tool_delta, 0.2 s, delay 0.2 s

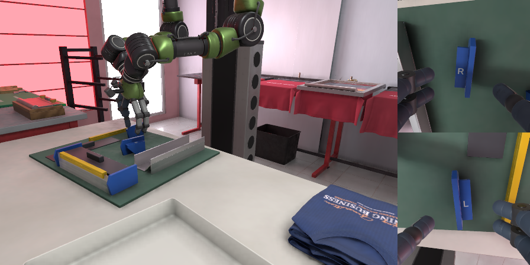R -240 240 972, 0 100 1, -88 -1 48, 62, tips 0 -40 145, 12 39 147, -12 39 147. L -200 241 809, 0 100 0, -67 0 74, 62, tips 0 40 145, 12 -39 146, -12 -39 146. Base. Camera 341, 0 31 95, 100 -1 0

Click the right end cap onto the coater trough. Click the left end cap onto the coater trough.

R500500517501500501490t500505500i500495500m500495500 L500499516500501500490t500495500i500505500m500505500
